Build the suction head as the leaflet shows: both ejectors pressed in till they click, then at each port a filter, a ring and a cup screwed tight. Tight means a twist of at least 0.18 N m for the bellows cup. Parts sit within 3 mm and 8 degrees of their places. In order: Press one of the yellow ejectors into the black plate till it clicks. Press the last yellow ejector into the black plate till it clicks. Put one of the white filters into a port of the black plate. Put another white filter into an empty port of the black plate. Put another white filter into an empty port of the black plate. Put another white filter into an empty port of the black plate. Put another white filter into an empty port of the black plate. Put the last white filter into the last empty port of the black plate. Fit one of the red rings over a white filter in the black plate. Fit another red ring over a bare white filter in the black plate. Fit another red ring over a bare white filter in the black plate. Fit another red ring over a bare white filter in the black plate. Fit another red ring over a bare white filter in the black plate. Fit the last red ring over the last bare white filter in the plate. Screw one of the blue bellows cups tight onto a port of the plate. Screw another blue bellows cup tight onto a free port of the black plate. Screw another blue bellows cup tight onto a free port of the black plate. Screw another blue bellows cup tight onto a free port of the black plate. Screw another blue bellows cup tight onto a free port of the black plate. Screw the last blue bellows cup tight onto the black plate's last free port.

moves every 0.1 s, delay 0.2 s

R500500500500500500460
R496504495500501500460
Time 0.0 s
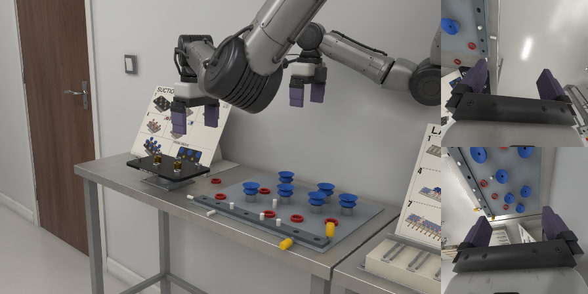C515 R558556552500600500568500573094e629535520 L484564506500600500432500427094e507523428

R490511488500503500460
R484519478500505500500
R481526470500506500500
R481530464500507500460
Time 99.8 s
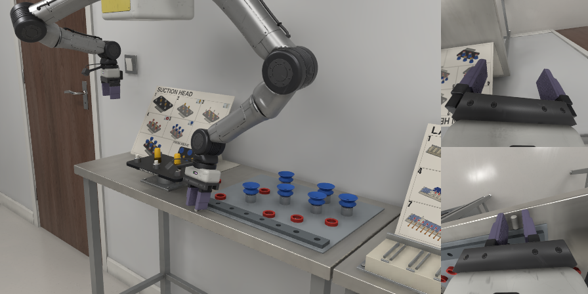C515 R482624534483597484432500573028e538527502 L389573688500600500450500586094e339502628

R500495500511500488500
R501497502513500487500
R502498503514500486500
R502498502513500486500
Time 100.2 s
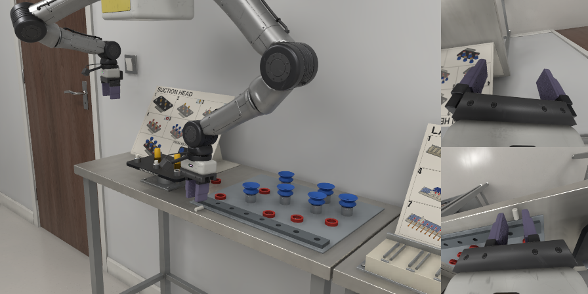C515 R482619534497600496432501573028e536525495 L389573688500600500450500586094e339502628

R502498501513500486500
R502497502513500486500
R501497501513500486500
R501497501514499487500
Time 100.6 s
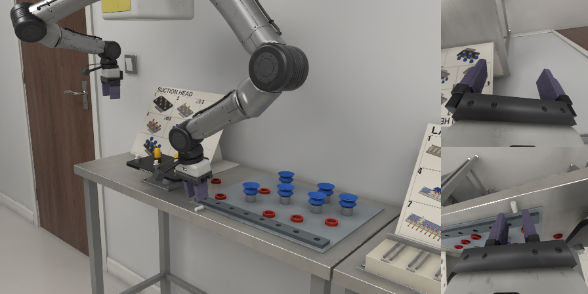C515 R483618535517597515432501573028e529525489 L389573688500600500450500586094e339502628

R501497501514499487500
R502497501513500486500
R501497502513500486500
R501496502513500487500e487508501
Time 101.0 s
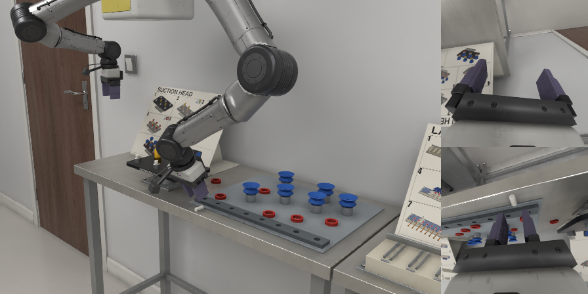C515 R484617535535588533432500573028e523527485 L389573688500600500450500586094e339502628

R501496501513500487500e488508502
R501496501513500486500e486509503
R499496500513500487500
R500496500512500488500
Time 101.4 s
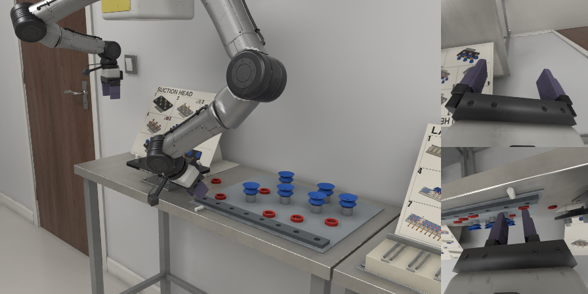C515 R485615536551571548432500573028e517530484 L389573688500600500450500586094e339502628

R501497500510500490500
R500498501507500493500
R500498500504500496500
R500499500502500497500
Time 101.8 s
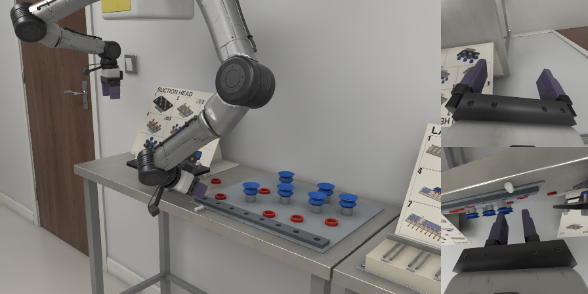C515 R484614536562554558432500573028e512533486 L389573688500600500450500586094e339502628

hold
hold
hold
hold
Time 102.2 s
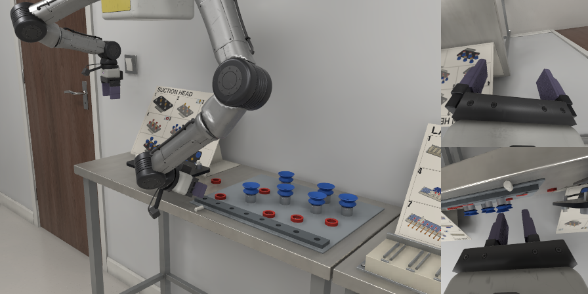C515 R484613536564550559432500573028e510534486 L389573688500600500450500586094e339502628

R500510500
R501520500500501500500
R500523500
R499521500
R500515499
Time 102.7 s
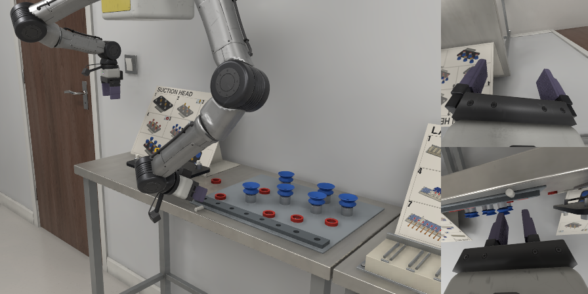C515 R485618536564550559432501573028e508536488 L389573688500600500450500586094e339502628

R501509500
hold
hold
R499500500
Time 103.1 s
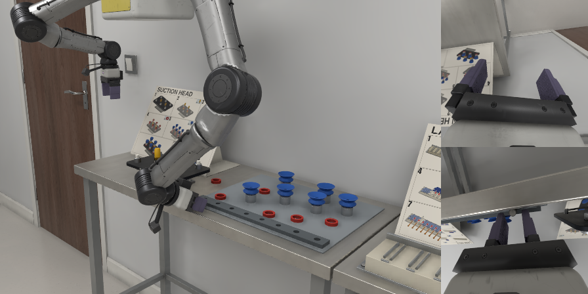C515 R485624536564549559432500574028e505539491 L389573688500600500450500586094e339502628

R500500500500500500472
hold
R500500500
hold
hold
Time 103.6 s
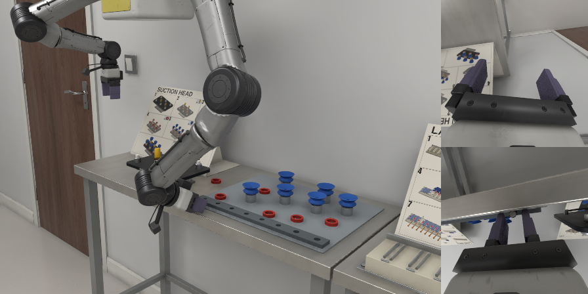C515 R485624536564550559432500574025e505539491 L389573688500600500450500586094e339502628

hold
hold
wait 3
R501487501e510495496
R502475503499500501500
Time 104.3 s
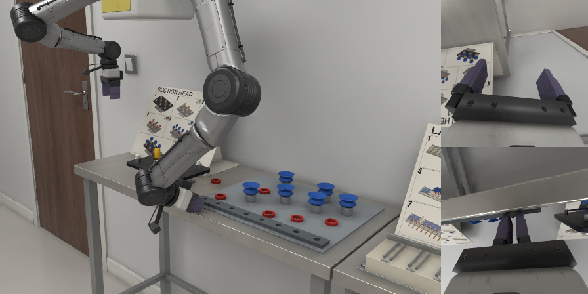C515 R484624536564550559432500574010e505539491 L389573688500600500450500586094e339502628

R505473506496500504500
R506479510494500507500
R506487513491500510500
R506494512488500512500
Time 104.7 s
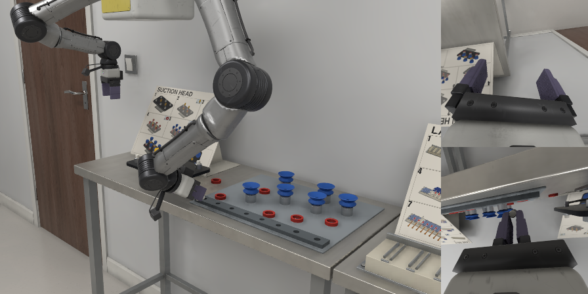C515 R485616538562555556432501574010e510535488 L389573688500600500450500586094e339502628

R506499512487500513500
R507501513488500513500
R508502514488500514500e520494508
R507502515487500514500
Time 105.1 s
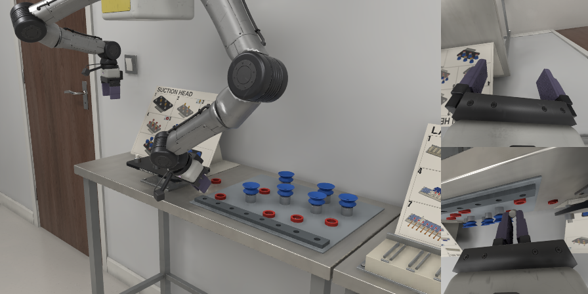C515 R488613543551573545433501574010e518530486 L389573688500600500450500586094e339502628

R507501515487500514500
R506501515487500514500
R507501514487500513500
R508501515487500513500
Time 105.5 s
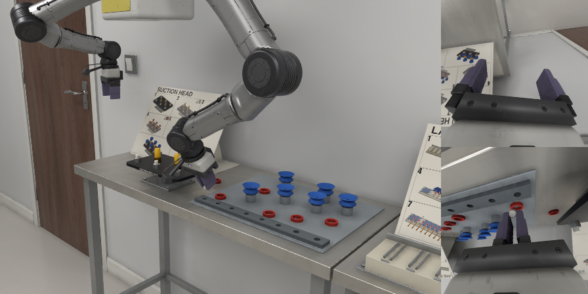C515 R491614549534589531432500574010e526528489 L389573688500600500450500586094e339502628

R507501515487500514500
R507501514487500514500
R506501514487500514500
R506500514487500514500
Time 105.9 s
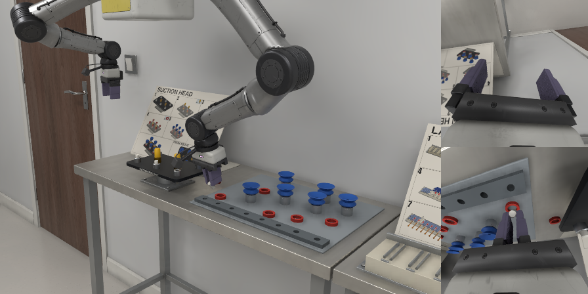C515 R495615555515598513432500574010e534527496 L389573688500600500450500586094e339502628

R507500514486500514500
R507499514486500513500
R507499514487500513500
R507499513487500514500
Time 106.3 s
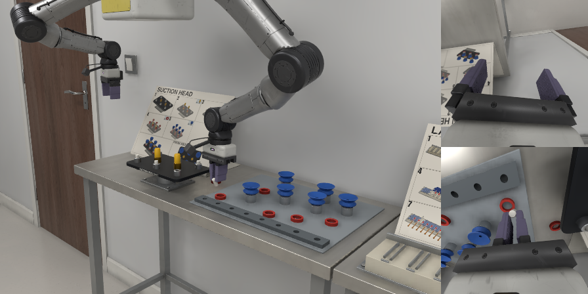C515 R497615561495600495432500573010e542526506 L389573688500600500450500586094e339502628

R506500513487500514500
R505502512487500513500
R504505511488500512500
R504508510490501511500
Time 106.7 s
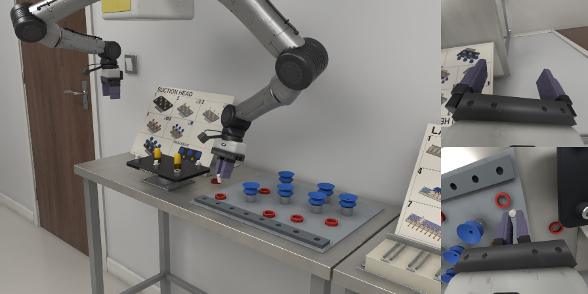C515 R500615567475594477432500573010e547525518 L389573688500600500450500586094e339502628

R504514508494501507500
R503518505
R501515501
R500508500
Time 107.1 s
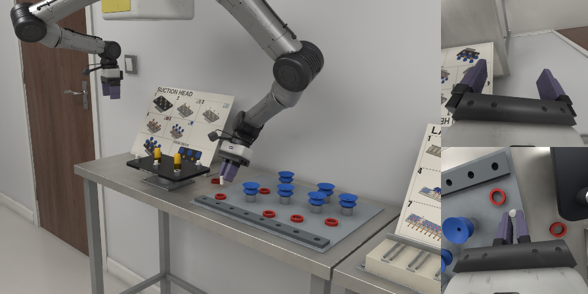C515 R502619571463587466432500574010e547528528 L389573688500600500450500586094e339502628

R500503500
hold
hold
hold
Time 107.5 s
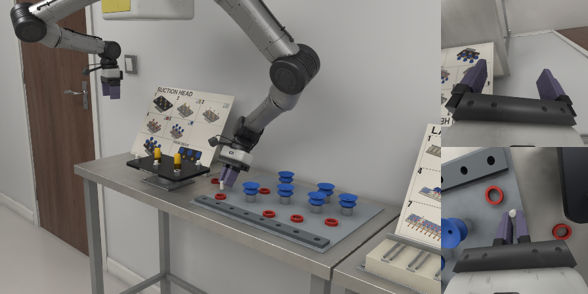C515 R502622571463587467432500574010e545529529 L389573688500600500450500586094e339502628

R500501500
R500502500
R500504500
R500505500
R500506500499500500518
R500504500
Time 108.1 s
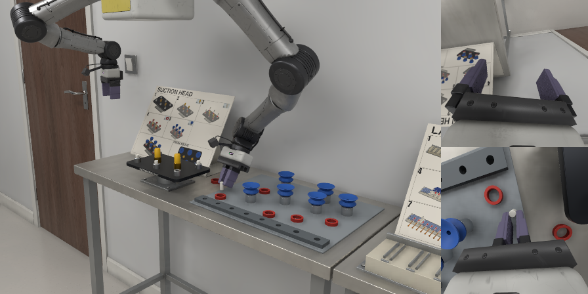C515 R502623571463587466432500574010e544530530 L389573688500600500450500586094e339502628

hold
hold
hold
hold
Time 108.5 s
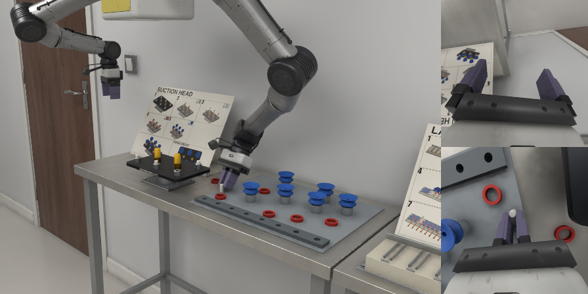C515 R502625571463586466432500574010e544531530 L389573688500600500450500586094e339502628

hold
hold
hold
hold
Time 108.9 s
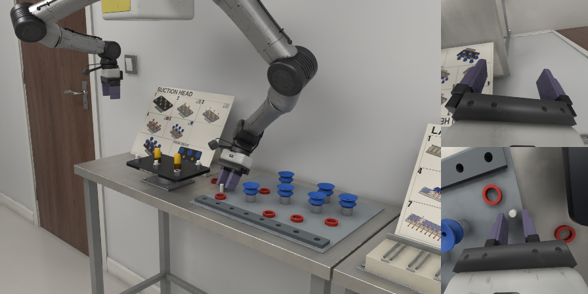C515 R502625571463586466432500574028e544531530 L389573688500600500450500586094e339502628

R500488500
R500476500501502500500e513487493
R499471500502510498500e513485484
R498475500502521497500
R496485501502533495500
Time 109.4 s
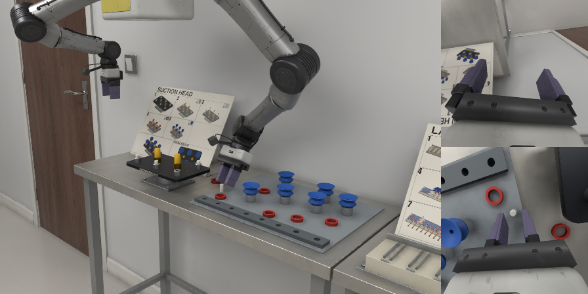C515 R502620571463587467433500574028e546528529 L389573688500600500450500586094e339502628

R497494502503542494500
R498499502503546493500
R499500501501547492500
R499501502500547492500
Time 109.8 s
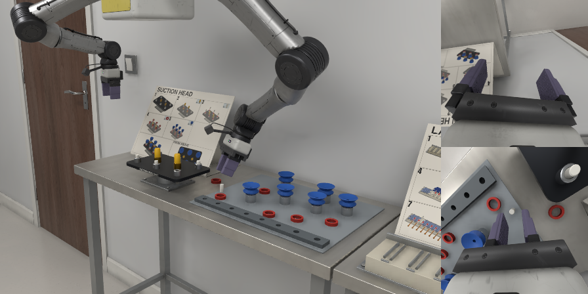C515 R501613572459590487471501596028e546525515 L389573688500600500450500586094e339502628

R499501502499547492500
R500501500497547492500
R500501499496547493500
R500501498495547494500
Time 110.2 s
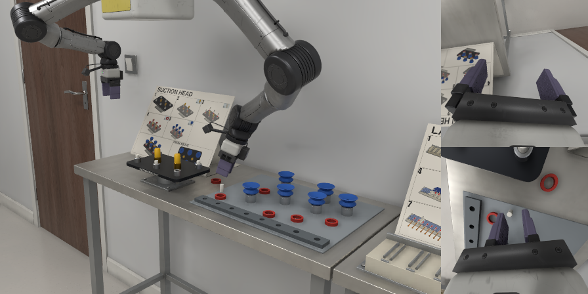C515 R501613572470595512538500592028e537527500 L389573688500600500450500586094e339502628

R500500498494547495500
R500500498493547496500
R500501497492547497500
R499501496492547498500
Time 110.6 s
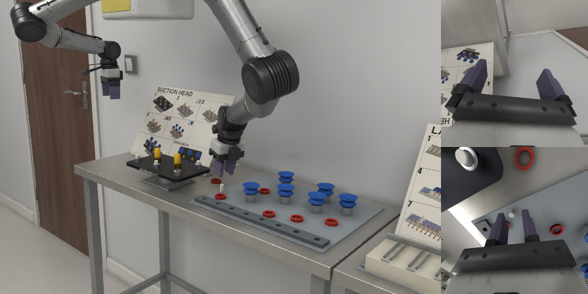C515 R501613571490598518588500548028e523532492 L389573688500600500450500586094e339502628

R498501497492546500500
R498501497493544501500
R498500497493541502500
R498500497495532502500
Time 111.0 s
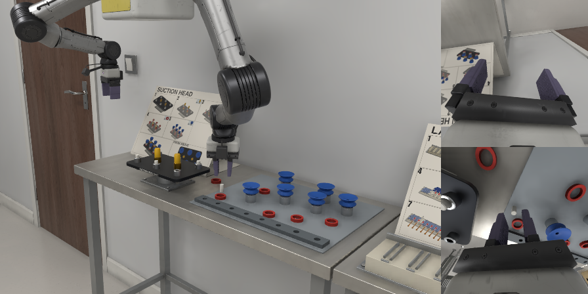C515 R501613570501600509598500481028e509537490 L389573688500600500450500586094e339502628

R499500498497523502500e488505502
R499500499498514501500
R500500500499507501500
hold
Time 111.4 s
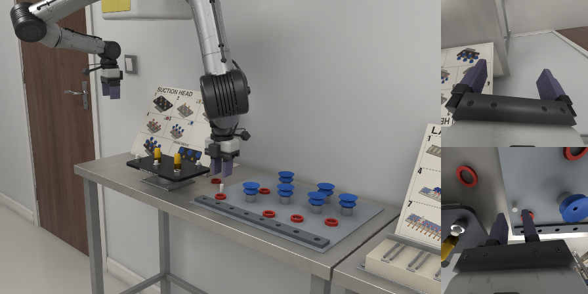C515 R500613569501600501578500437028e500541491 L389573688500600500450500586094e339502628

hold
hold
R500511499
R500521499
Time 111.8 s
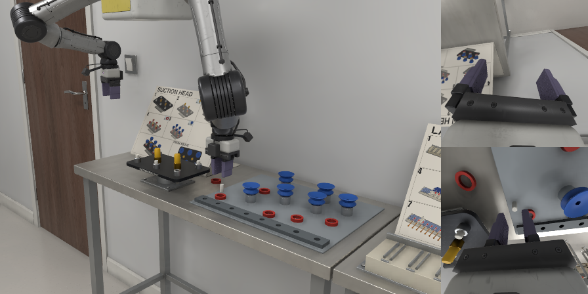C515 R500613569500600500574500433028e499541491 L389573688500600500450500586094e339502628

R499522500
R500517501500500500472
R500511500
R500506500
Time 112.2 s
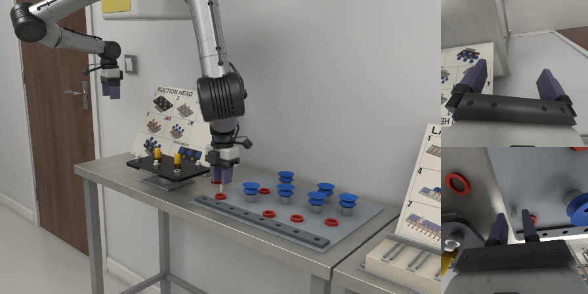C515 R500620569500600500574500433028e498542493 L389573688500600500450500586094e339502628

R500503500
R500501500
hold
hold
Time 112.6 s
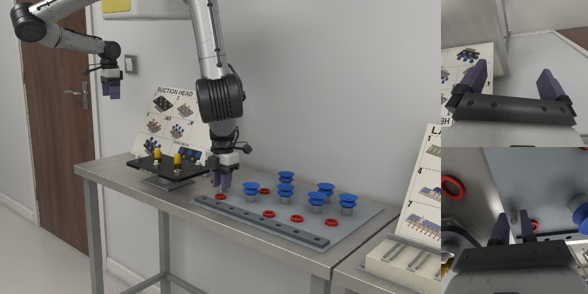C515 R500623569500600500574500433019e498543494 L389573688500600500450500586094e339502628

hold
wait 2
R498487500
R493473500
R478467499
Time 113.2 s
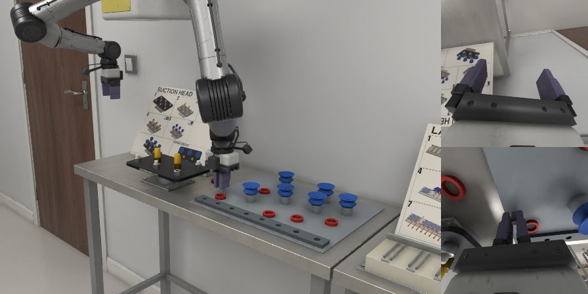C515 R500623569500600500574500433010e498543494 L389573688500600500450500586094e339502628

R463469498
R453472498e479499492
R450475498e476500495
R451478499e473500497
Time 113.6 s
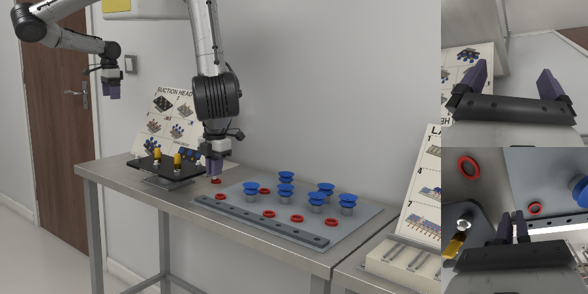C515 R492611569500600500574500433010e494541490 L389573688500600500450500586094e339502628

R454481499e473500498
R465492499e479501500
R479503499
R490508500
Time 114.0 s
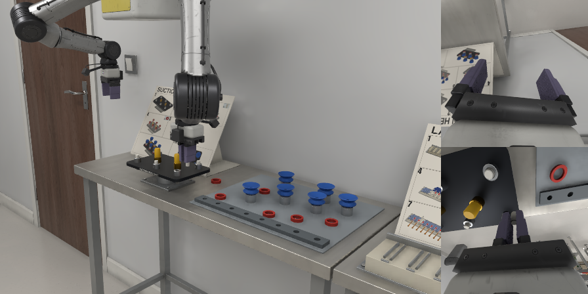C515 R471602568500600500574500433010e483541489 L389573688500600500450500586094e339502629

R496506500
hold
R501501500
hold
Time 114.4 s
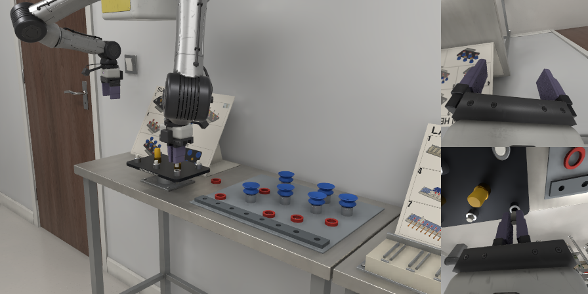C515 R465603568500600500574500433010e480542489 L389573688500600500450500586094e339502628

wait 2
R500503499
R500505499
R500506499
R500506500
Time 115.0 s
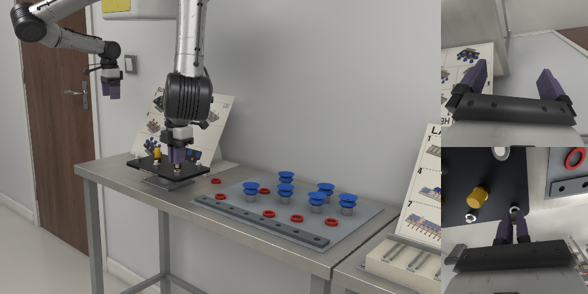C515 R466604568500600500574500433010e480542489 L389573688500600500450500586094e339502628

R500506500
R500505500
R500506500
R500506500
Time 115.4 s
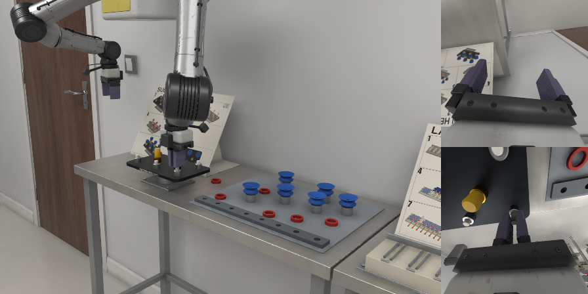C515 R466607568500600500574500433010e480542490 L389573688500600500450500586094e339502628

R500506500
R500504500500500500518
R500502500
hold
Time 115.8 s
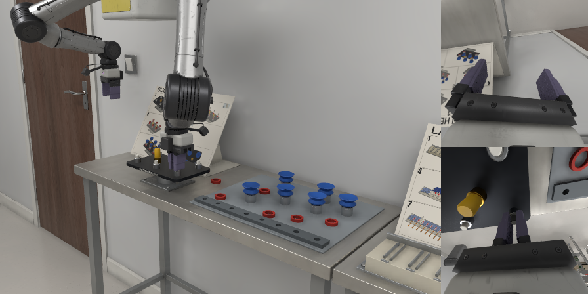C515 R466609568500600500574500433010e480542490 L389573688500600500450500586094e339502628

hold
hold
hold
hold
